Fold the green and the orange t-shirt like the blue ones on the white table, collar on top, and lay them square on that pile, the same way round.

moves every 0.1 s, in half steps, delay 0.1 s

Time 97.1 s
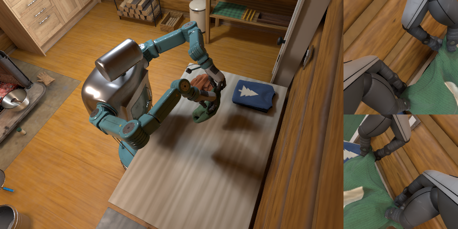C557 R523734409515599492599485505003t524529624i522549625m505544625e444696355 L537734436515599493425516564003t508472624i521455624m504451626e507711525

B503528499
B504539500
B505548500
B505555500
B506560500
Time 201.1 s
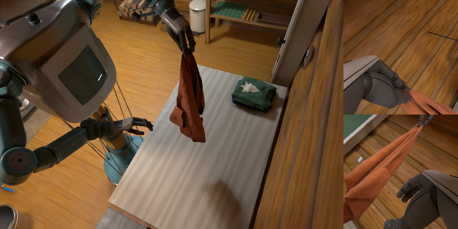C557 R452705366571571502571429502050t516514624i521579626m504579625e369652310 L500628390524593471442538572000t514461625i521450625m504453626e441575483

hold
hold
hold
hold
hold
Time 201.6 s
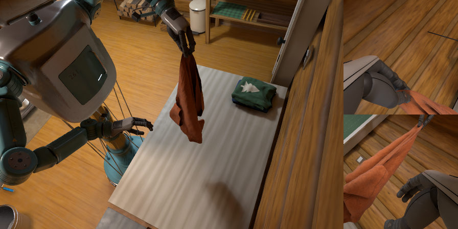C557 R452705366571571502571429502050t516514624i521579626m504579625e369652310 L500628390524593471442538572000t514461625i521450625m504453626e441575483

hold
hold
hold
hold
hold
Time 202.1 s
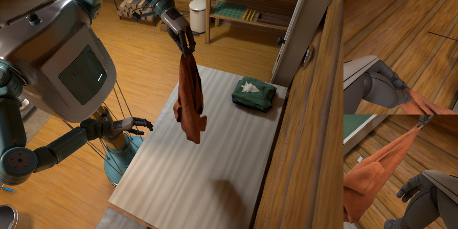C557 R452705366571571502571429502050t516514624i521579626m504579625e369652310 L500628390524593471442538572000t514461625i521450625m504453626e441575483

hold
hold
hold
hold
hold
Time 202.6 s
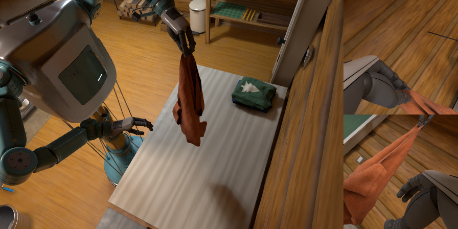C557 R452705366571571502571429502050t516514624i521579626m504579625e369652310 L500628390524593471442538572000t514461625i521450625m504453626e441575483

hold
hold
hold
hold
hold
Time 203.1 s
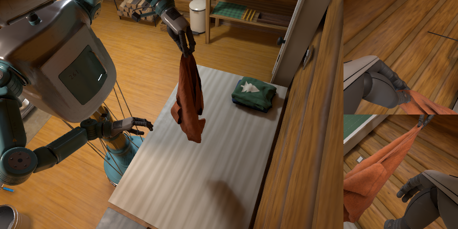C557 R452705366571571502571429502050t516514624i521579626m504579625e369652310 L500628390524593471442538572000t514461625i521450625m504453626e441575483

hold
hold
hold
hold
hold
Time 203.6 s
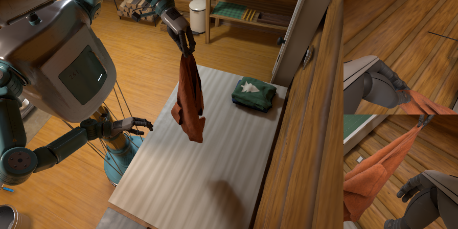C557 R452705366571571502571429502050t516514624i521579626m504579625e369652310 L500628390524593471442538572000t514461625i521450625m504453626e441575483

hold
hold
hold
hold
hold
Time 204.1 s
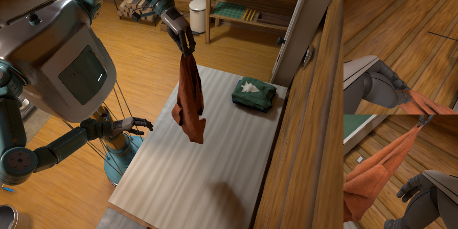C557 R452705366571571502571429502050t516514624i521579626m504579625e369652310 L500628390524593471442538572000t514461625i521450625m504453626e441575483

hold
hold
hold
hold
hold
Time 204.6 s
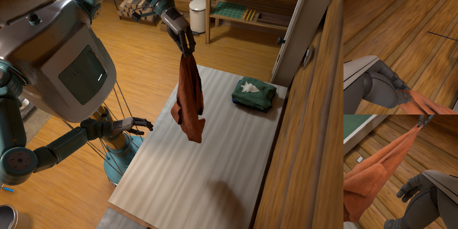C557 R452705366571571502571429502050t516514624i521579626m504579625e369652310 L500628390524593471442538572000t514461625i521450625m504453626e441575483

hold
hold
hold
hold
hold
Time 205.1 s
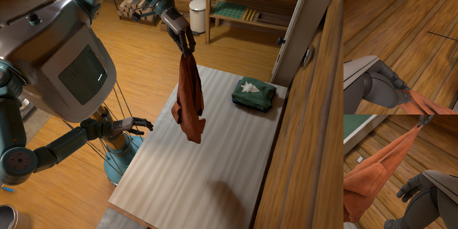C557 R452705366571571502571429502050t516514624i521579626m504579625e369652310 L500628390524593471442538572000t514461625i521450625m504453626e441575483

hold
hold
hold
hold
hold
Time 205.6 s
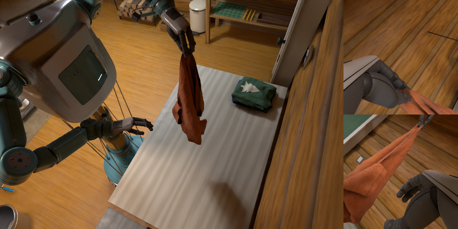C557 R452705366571571502571429502050t516514624i521579626m504579625e369652310 L500628390524593471442538572000t514461625i521450625m504453626e441575483

hold
hold
hold
hold
hold
hold
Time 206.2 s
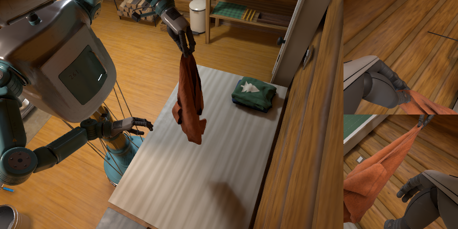C557 R452705366571571502571429502050t516514624i521579626m504579625e369652310 L500628390524593471442538572000t514461625i521450625m504453626e441575483

hold
hold
hold
hold
hold
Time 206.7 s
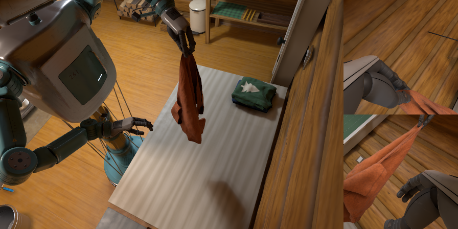C557 R452705366571571502571429502050t516514624i521579626m504579625e369652310 L500628390524593471442538572000t514461625i521450625m504453626e441575483

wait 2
R501500496504500501500 L498498500500502500500
R502500490510500500500 L496498501500504500500
R504500484516500500500 L495498505502508500500e524520526
R504500483520500501500 L492496506501510502500e533528535
R507500481524502502500 L492494508501512502500e533530535
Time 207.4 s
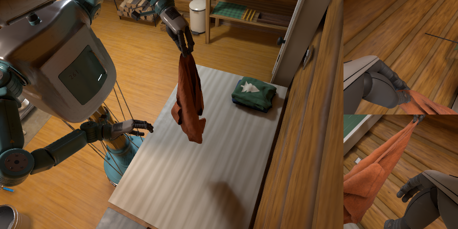C557 R452705364570570508571430495050t516514624i521579626m504579625e367652309 L499627390522593470445537575000t514461625i521450625m504453626e443577485

R509500481526502502500 L490494508502514500500e529530532
R509500481529500501500 L490496508500516500500e528532529
R509500481529500501500 L490496508500516502500e526534527
R508502483529502501500 L490494508501514502500e523530522
R510502486529502501500 L490494508502514500500
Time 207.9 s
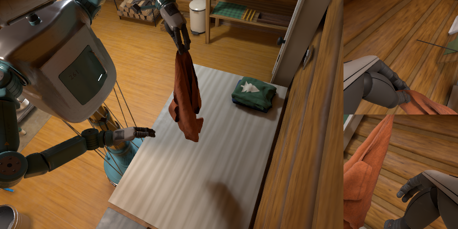C557 R454705360570568523572433480050t516514624i521579626m504579625e362653307 L497626392518593469454536581000t514461625i521450625m504453626e450585494

R511500488529502501500 L490494508502514500500
R509502490528502503500e482518500 L490496508501514502500
R509502490528500503500e481522502 L488494505500514502500
R509502490529500501500e481522502 L490494508500516502500
R510500492527502500500e485526504 L490494508502516500500
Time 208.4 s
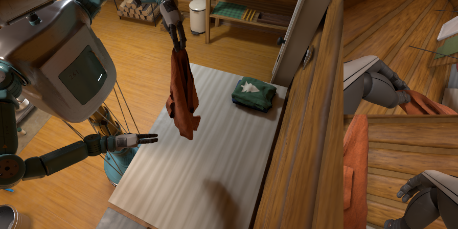C557 R457705357569560541573444461050t516514624i521579626m504579625e358656307 L493625394513594467466535587000t514461625i521450625m504453626e455591498

R510502494527502500500e484530506 L490496508502514500500
R509500496529502501500e484530508 L490494506502514500500
R511498498529502501500e483534510 L490494508502516500500
R512496501529502501500e480544516 L490494508502516500500
R513496505529500501500e478552522 L490494508500516500500
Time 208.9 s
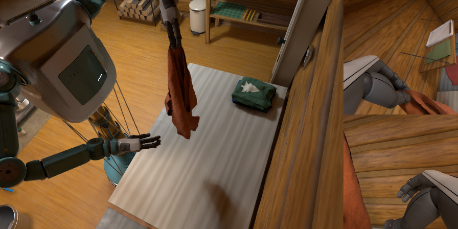C557 R460705357569549554572456447050t516514624i521579626m504579625e354664309 L491623396508594468478533592000t514461625i521451625m504453626e457596500

R514492510529500501500e482550522 L490494508500516500500
R517488514529502501500e492544523 L488494507501514502500
R519486515529502501500e499536522 L488496505501514502500
R520484519529502501500e505532522 L490494506502516500500
R519484523528502503500e512526519 L490494508502516500500
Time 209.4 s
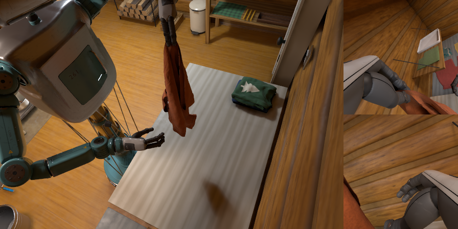C557 R464702360569534564572473437050t516514624i521579626m504579625e351676315 L488622398503595467491533594000t514461625i521451625m504453626e459599501

R521482526526502502500e516524518 L490496508500516500500
R522480528527500500500e517524523 L490494508500514500500
R524480530529500501500e519526525 L490494508502514500500
R522480530527502500500e516526527 L490494506502514500500
R518484527522502501500e514526526 L491496504502514500500
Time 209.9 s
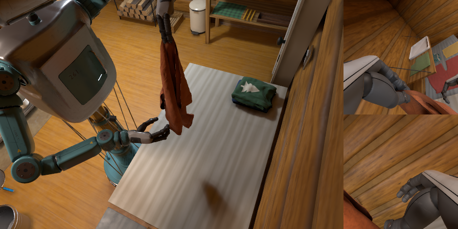C557 R470696368569517570572491431050t516514624i521579626m504579625e354682320 L485621400498595468504532595000t513461625i521451625m504453626e461602500

R515486522518502500500e511520521 L493498502502510500500
R510490517512500501500e510514517 L495498503500506500500
R506496510506500499500e504508509 L498498501
R501498502502500500500e501504502 L500500502500502500500
Re500502500 L500500500
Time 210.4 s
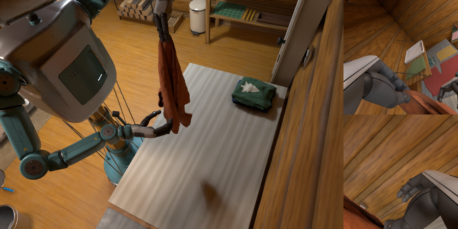C557 R473693372569509571572500430050t516514624i521579626m504579625e357687325 L483620401496595469510531594000t513461625i521451625m504453626e461603499

hold
hold
hold
hold
hold
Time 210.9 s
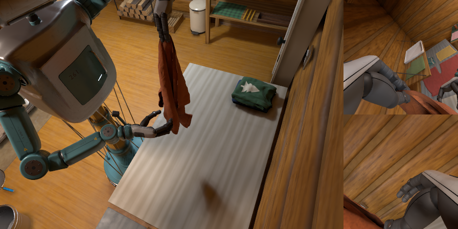C557 R473693372569509571572500430050t516514624i521579626m504579625e357687325 L483620401496595469510531594000t513461625i521451625m504453626e461603499

hold
hold
hold
hold
hold
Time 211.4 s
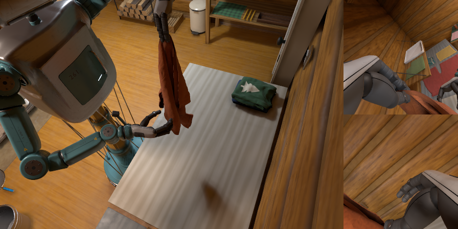C557 R473693372569509571572500430050t516514624i521579626m504579625e357687325 L483620400496595469510531594000t513461625i521451625m504453626e461603499

hold
hold
hold
hold
hold
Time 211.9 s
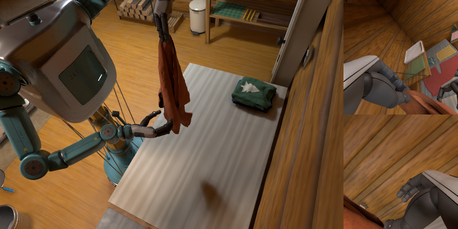C557 R473693372569509571572500430050t516514624i521579626m504579625e357687325 L483620401496595469510531594000t513461625i521451625m504453626e461603499

hold
hold
hold
hold
hold
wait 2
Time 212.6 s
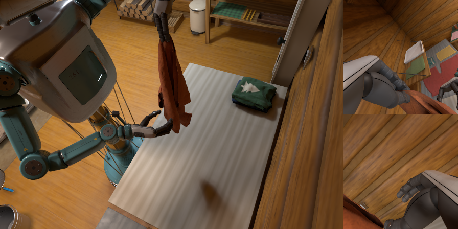C557 R473693372569509571572500430050t516514624i521579626m504579625e357687325 L483620401496595469510531594000t513461625i521451625m504453626e461603499

hold
hold
hold
hold
hold
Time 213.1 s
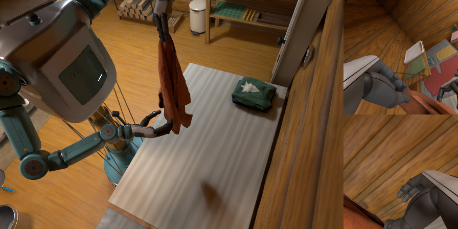C557 R473693372569509571572500430050t516514624i521579626m504579625e357687325 L483620400496595469510531594000t513461625i521451625m504453626e461603499

hold
hold
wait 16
R507502506500502500500t499502500i500498500m500498500
R515506514500504500500t499505500i500495500m500492500
R525508523500504500500t500505500i500495500m500495500e519524533
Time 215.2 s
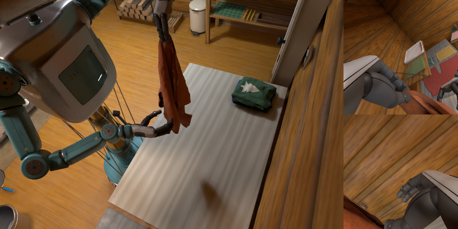C557 R474693373570509571571500430048t515515624i521578626m504578625e358687326 L483620400496595469510531594000t513461625i521451625m504453626e461603499

R531510526500506498500t500504500i500495500m500495500e522532546
R534510529500508498500t500504500i500494500m500496500e525532551
R534510529500506500500m500496500e526530554
R534506529500504500500t500504500e524526553
R532506528502504500500i500497500e524522553
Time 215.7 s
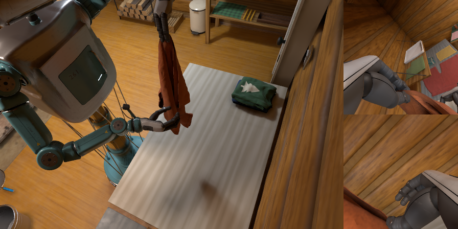C557 R482695379573509568568499427034t515521624i521570626m504570625e364694337 L483620401496595469510531594000t513461625i521451625m504453626e461603499

R534504531t501510498i500492498m500496499e527518550
R532504530500502500500t500501500i500498500m500499500e528514548
R527502525i500503500m500501500e522508538
R519502517e516504528
R510502509e508502516
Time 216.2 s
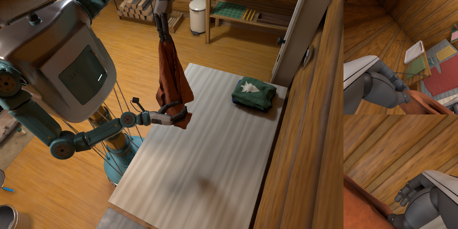C557 R491697387575508566566500425028t515525624i521567625m504569625e370699350 L484620401496595469510531594000t513461625i521451625m504453626e461603499

Re502502507
hold
hold
hold
hold
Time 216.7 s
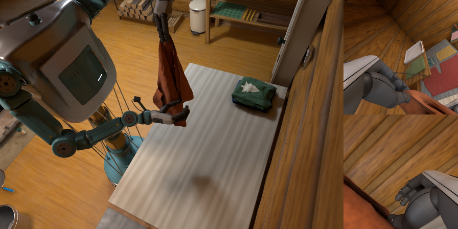C557 R491697388575508566566500425030t515524624i521569625m504569625e371699352 L483620401496595469510531594000t513461625i521451625m504453626e461603499

hold
hold
hold
hold
hold
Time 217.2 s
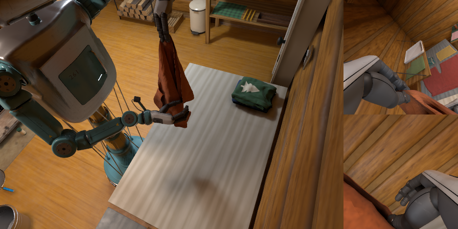C557 R491697388575508566566500425030t515524624i521569625m504569625e371699352 L483620400496595469510531594000t513461625i521451625m504453626e461603499

hold
hold
hold
hold
hold
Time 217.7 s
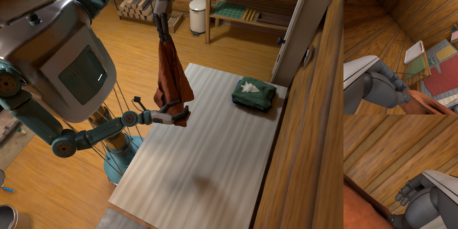C557 R491697388575508566566500425030t515524624i521569625m504569625e371699352 L483620400496595469510531594000t513461625i521451625m504453626e461603499

hold
hold
hold
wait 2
R502500500500496500500
R504498501500492500500
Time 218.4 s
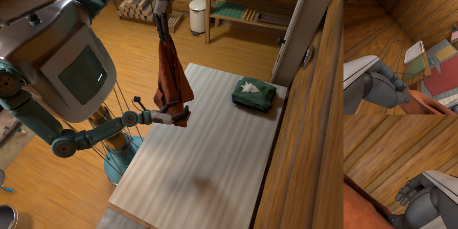C557 R491697388574508566566500425030t515524624i521569625m504569625e371699352 L483620401496595469510531594000t513461625i521451625m504453626e461603499

R505498503500488500500
R509498506500486500500
R511498507500482500500
R511498505500482500500
R509498504500482500500
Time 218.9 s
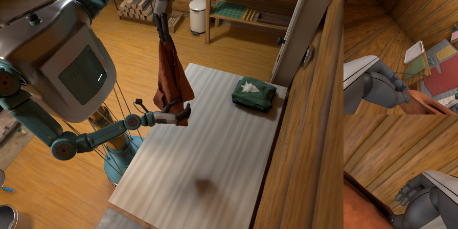C557 R493696389566508575575500434030t515524624i521569625m504569625e375695347 L483620401496595469510531594000t513461625i521451625m504453626e461603499

R509498504500480500500
R511498505500480502500
R511498505500482502500
R511496507500482500500
R509498504500484500500
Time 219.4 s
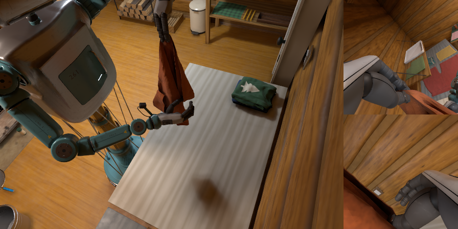C557 R495696391553509584585500447030t515524624i521569625m504569625e381687341 L483620400496595469510531594000t513461625i521451625m504453626e461603499

R507498504500486500500
R505498503498490500500
hold
hold
hold
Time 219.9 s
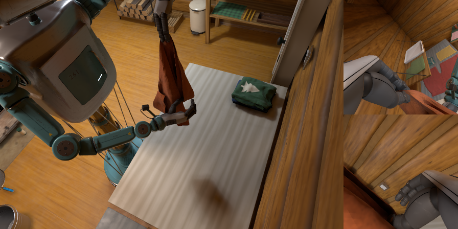C557 R497695392544509589590499456030t515524624i521569625m504569625e386682340 L483620401496595469510531594000t513461625i521451625m504453626e461603499

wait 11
R500498500t500502500i500499500m500498500
R500496502t500505500i500496500m500495500
hold
R498496501t500504500i500496500m500495500
R498496501t500504500i500496500m500495500
R500496502i500496500m500495500
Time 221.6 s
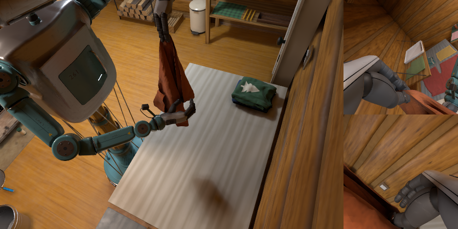C557 R496695392544509589590500456021t515529624i521565625m504564625e386682339 L483620401496595469510531594000t513461625i521451625m504453626e461603499

Rt500503500i500496500m500495500
Rt500504500i500496500m500495500
Ri500496500m500495500
Rt500504500i500495500m500495500
Rt500504500i500495500m500495500
